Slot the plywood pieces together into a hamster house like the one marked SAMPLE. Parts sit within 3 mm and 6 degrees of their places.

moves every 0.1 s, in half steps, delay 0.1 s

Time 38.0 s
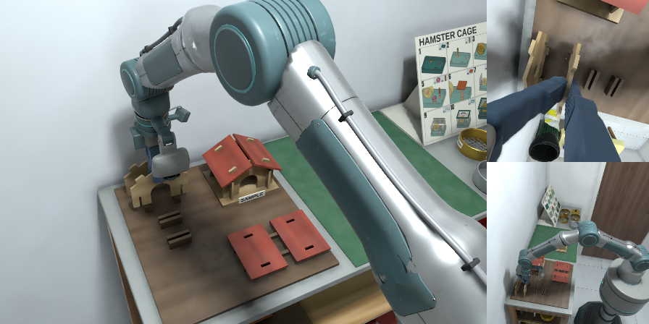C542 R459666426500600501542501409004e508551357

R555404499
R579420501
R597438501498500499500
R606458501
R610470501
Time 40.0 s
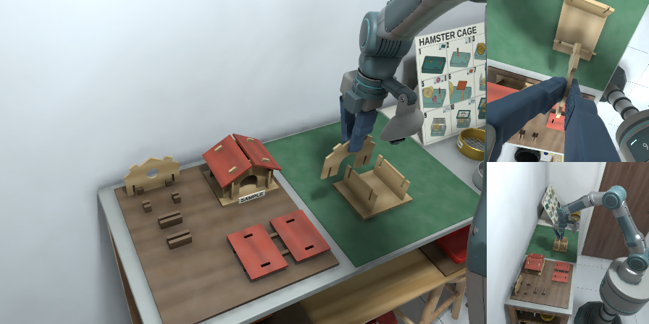C542 R568650429499600500543501410004e566527354

R595518501
R577516501
R557518501
R533516500
R513512500
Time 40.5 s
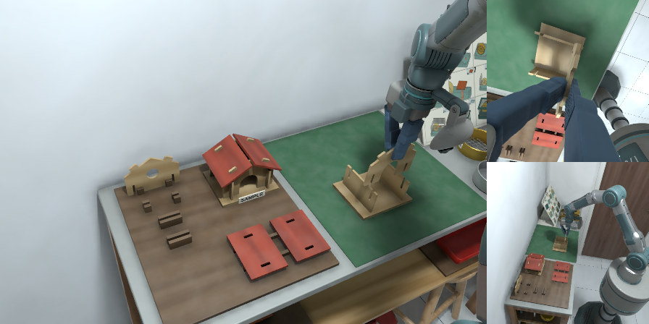C542 R590655430499600500543500410004e575531357

R503506499
R499500497
hold
hold
hold
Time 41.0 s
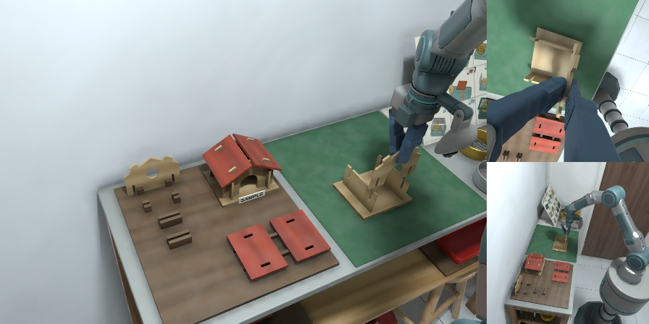C542 R591657430500600500543500410004e576532358

hold
R496498498
R494498499
hold
R495496497
R497496496
hold
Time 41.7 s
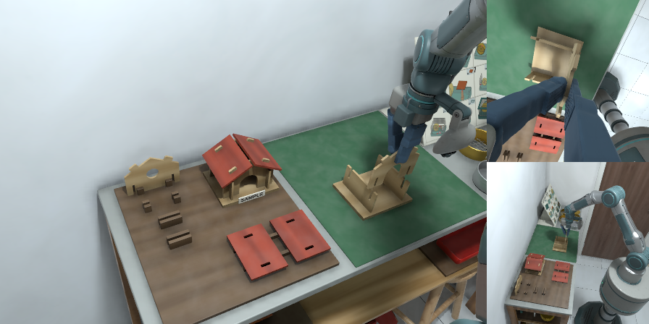C542 R590657430500600500543500410004e575532358

R499500497
R500506496
R502512496501502498500
R502516496
R499520497
R497524496
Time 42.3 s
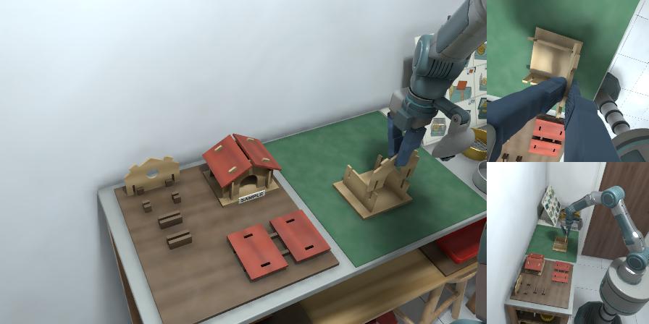C542 R591660430500600500542500409004e576533360

R498526499
R498524499
R499520497
R497518496
R499518497
